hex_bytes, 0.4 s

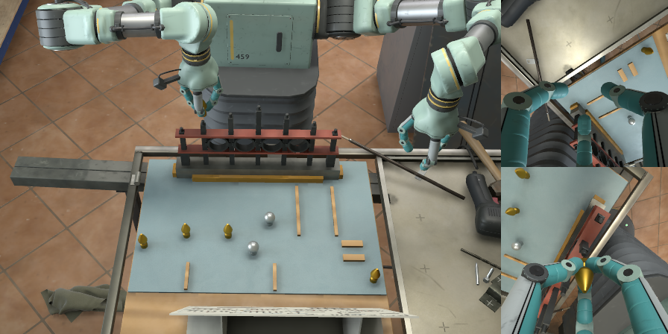R -111 925 940, 0 100 0, 2 0 100, 7, tips 0 -11 146, 8 5 146, -12 7 146. L 370 913 794, 0 100 0, -8 0 -100, 46, tips 0 31 147, 26 -15 146, -27 -16 146. Base. Camera 1186, 0 77 64, 100 0 0

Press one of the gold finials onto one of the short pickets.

8267ED8A27BB8167FCD45800800800800800800800800800800800800800800800AD8800800800800800800800800800800800800
